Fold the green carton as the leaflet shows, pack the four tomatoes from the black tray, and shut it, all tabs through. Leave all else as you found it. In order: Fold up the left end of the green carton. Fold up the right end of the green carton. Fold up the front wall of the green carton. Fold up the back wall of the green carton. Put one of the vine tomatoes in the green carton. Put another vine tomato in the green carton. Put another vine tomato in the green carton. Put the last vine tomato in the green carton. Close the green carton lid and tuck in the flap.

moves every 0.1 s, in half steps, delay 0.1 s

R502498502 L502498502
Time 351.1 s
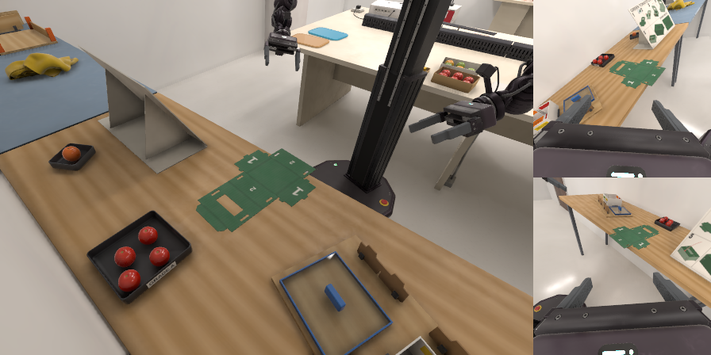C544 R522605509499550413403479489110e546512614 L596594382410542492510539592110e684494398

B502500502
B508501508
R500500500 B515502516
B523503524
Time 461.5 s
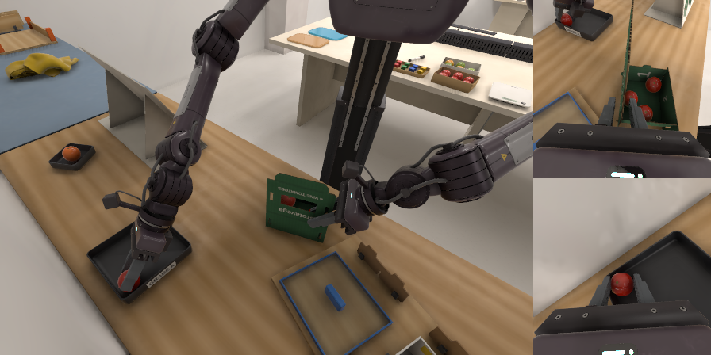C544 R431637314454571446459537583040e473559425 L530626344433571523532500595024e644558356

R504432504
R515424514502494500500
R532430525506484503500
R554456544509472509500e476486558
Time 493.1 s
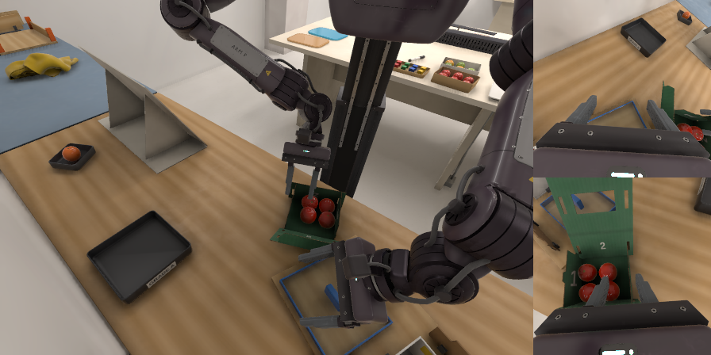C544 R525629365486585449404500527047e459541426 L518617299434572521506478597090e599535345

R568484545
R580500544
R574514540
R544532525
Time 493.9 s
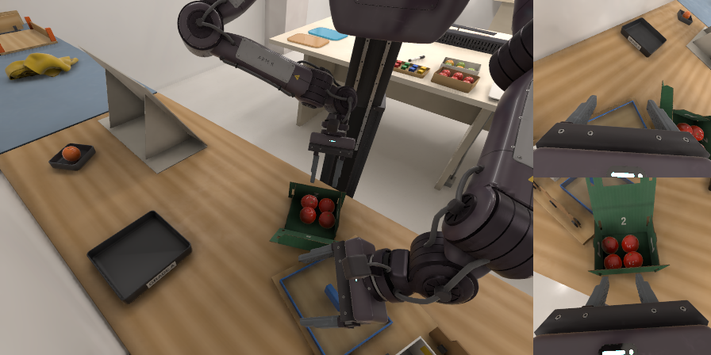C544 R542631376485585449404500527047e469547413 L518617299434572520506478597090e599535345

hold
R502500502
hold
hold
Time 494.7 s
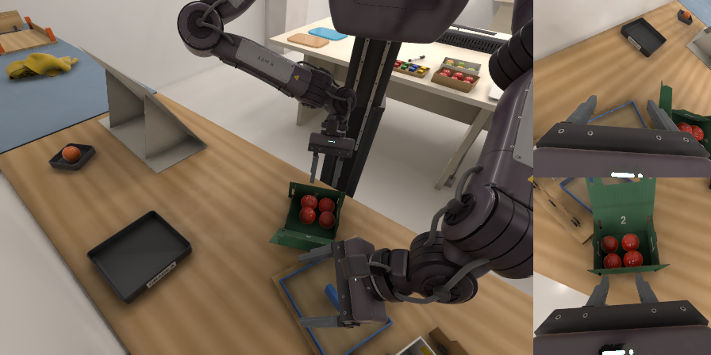C544 R542631376486585449404500527047e469547413 L518617299434572520506478597090e599535345

hold
hold
hold
hold
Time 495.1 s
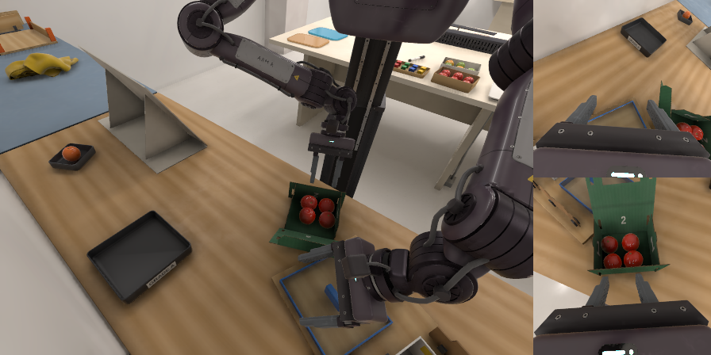C544 R542631376486585449404500527047e469547413 L518617299434572520506478597090e599535345

hold
hold
hold
hold
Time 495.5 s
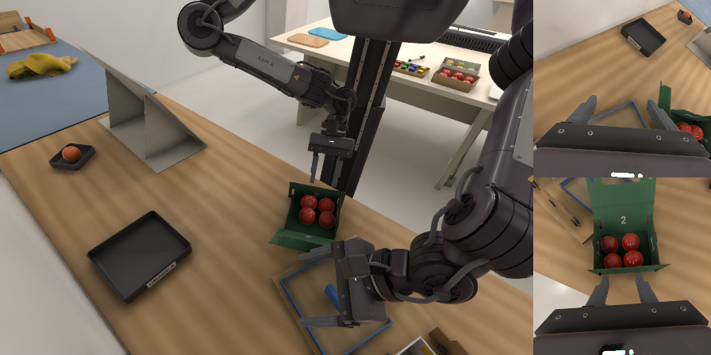C544 R542631376486585449404500527047e469547413 L518617299434572520506478597090e599535345

hold
hold
hold
hold
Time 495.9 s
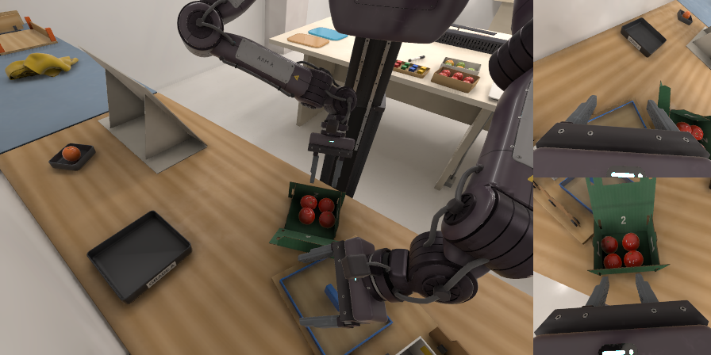C544 R542631376486585449404500527047e469547413 L518617299434572520506478597090e599535345

hold
hold
hold
hold
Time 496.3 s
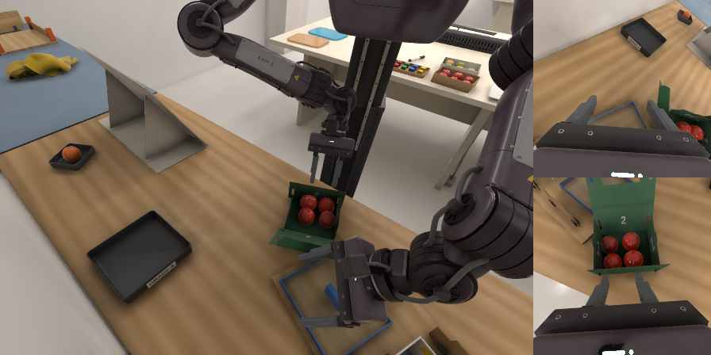C544 R542631376486585449404500527047e469547413 L518617299434572520506478597090e599535345

hold
hold
hold
hold
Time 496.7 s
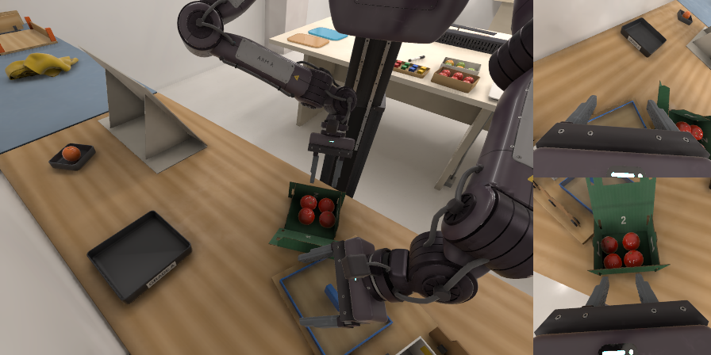C544 R542631376486585449404500527047e469547413 L518617299434572520506478597090e599535345

hold
hold
hold
hold
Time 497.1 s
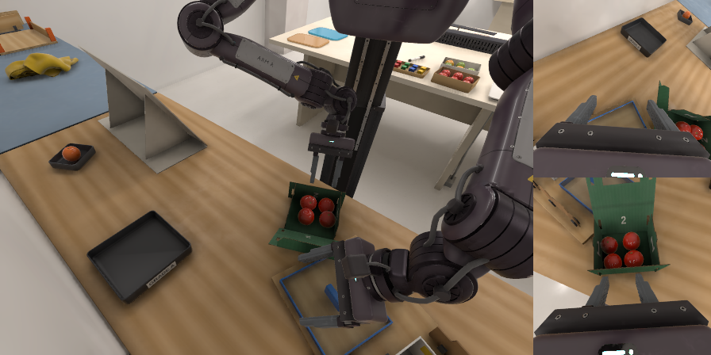C544 R542631376486585449404500527047e469547413 L518617299434572520506478597090e599535345

hold
hold
hold
hold
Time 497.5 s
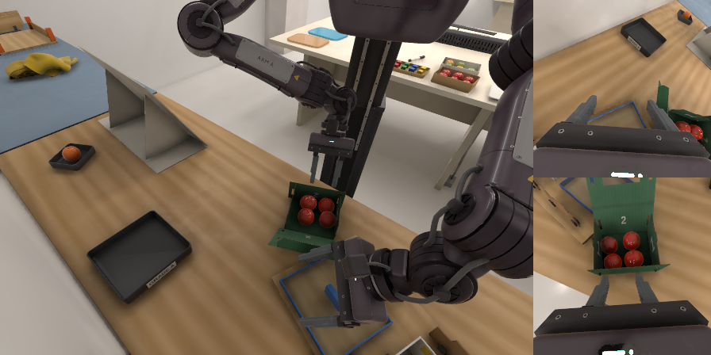C544 R542631376486585449404500527047e469547413 L518617299434572520506478597090e599535345

hold
hold
hold
hold
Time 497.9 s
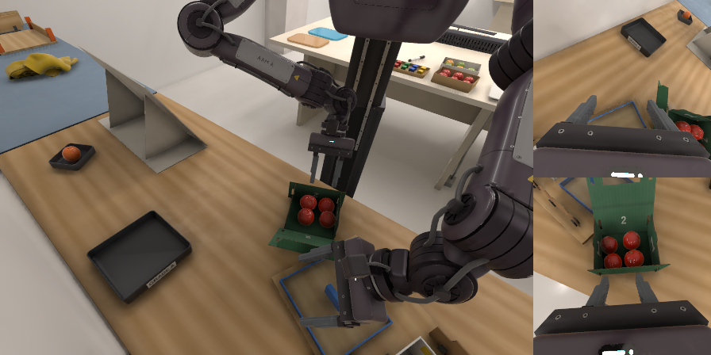C544 R542631376486585449404500527047e469547413 L518617299434572520506478597090e599535345

hold
hold
hold
hold
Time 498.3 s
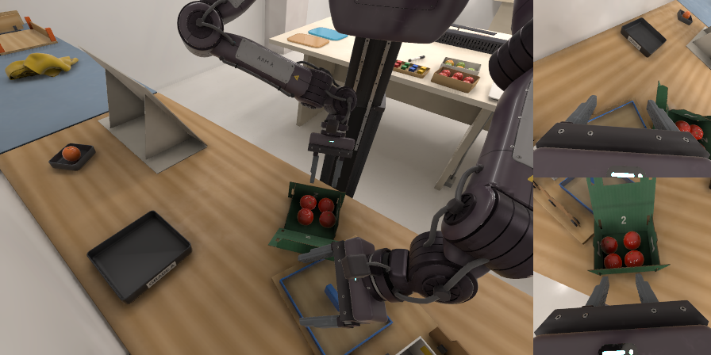C544 R542631376486585449404500527047e469547413 L518617299434572520506478597090e599535345

hold
hold
hold
hold
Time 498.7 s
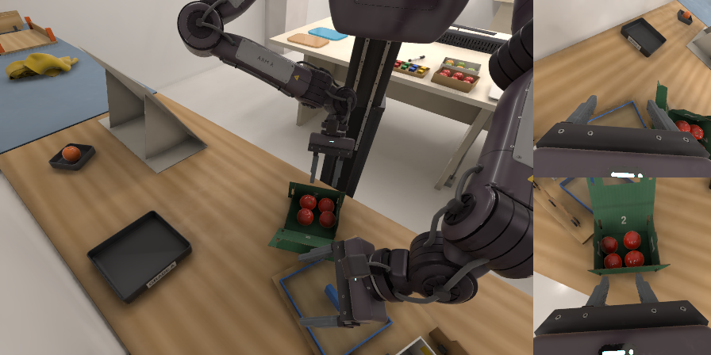C544 R542631376486585449404500527047e469547413 L518617299434572520506478597090e599535345

hold
hold
hold
hold
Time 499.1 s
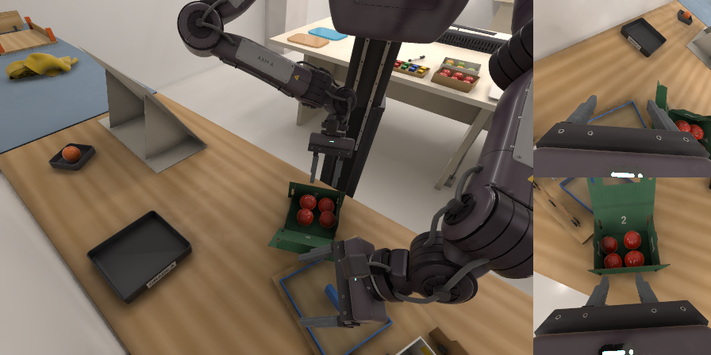C544 R542631376486585449404500527047e469547413 L518617299434572520506478597090e599535345

hold
hold
hold
hold
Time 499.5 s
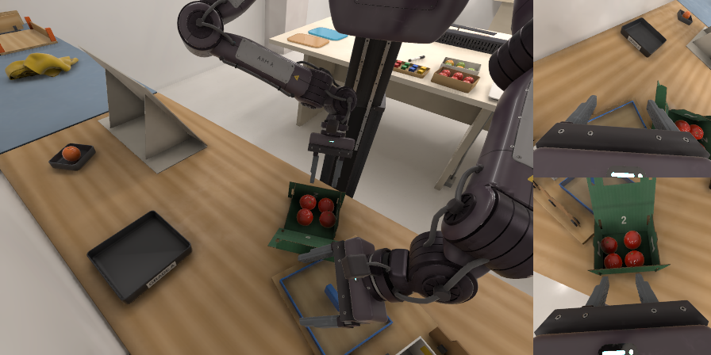C544 R542631376486585449404500527047e469547413 L518617299434572520506478597090e599535345

hold
hold
hold
hold
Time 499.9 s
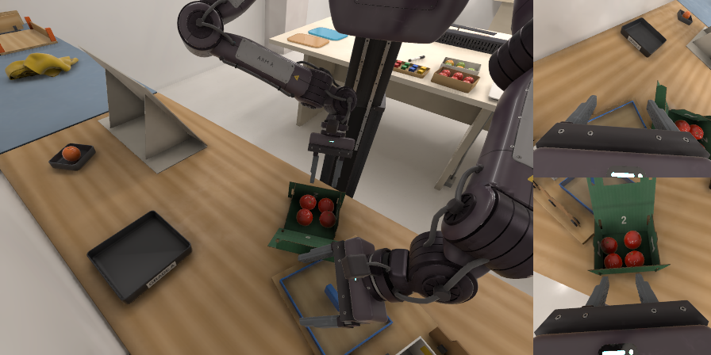C544 R542631376486585449404500527047e469547413 L518617299434572520506478597090e599535345

hold
hold
hold
hold
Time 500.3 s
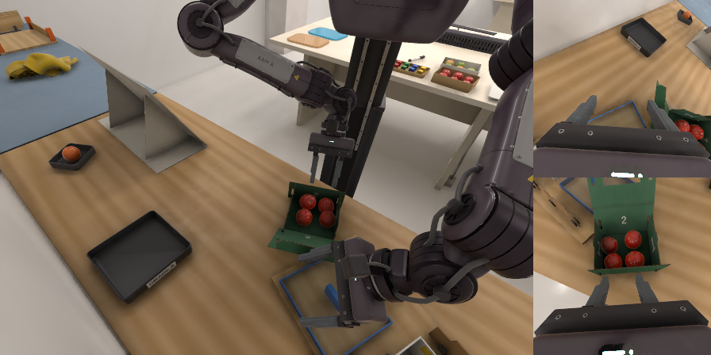C544 R542631376486585449404500527047e469547413 L518617299434572520506478597090e599535345

R500478504500502500500 L503510514e512510499
R494460501 L504524523498502500500
R478466482 L504518519
R464480460 L503502510
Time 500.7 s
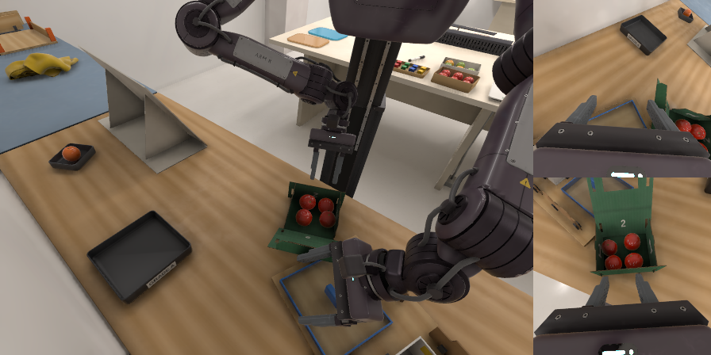C544 R541626376485585449404500528047e466548420 L518621302434572521507478597090e601537345

R457496451
R459510452
R475524465
R490532483
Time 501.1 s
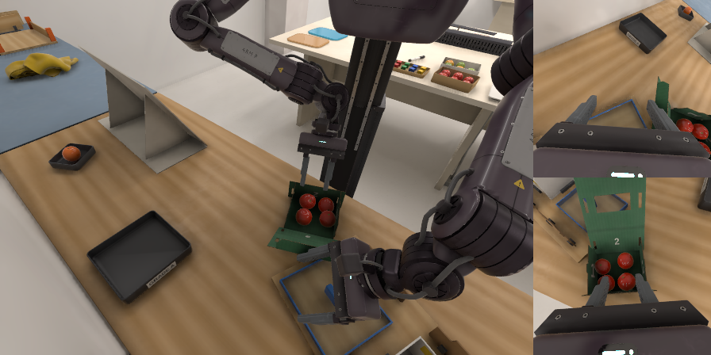C544 R532626365485585449404500528047e463548426 L518621302434572521507478597090e601537345

R492522495
R490506503
R489500507
R493500507
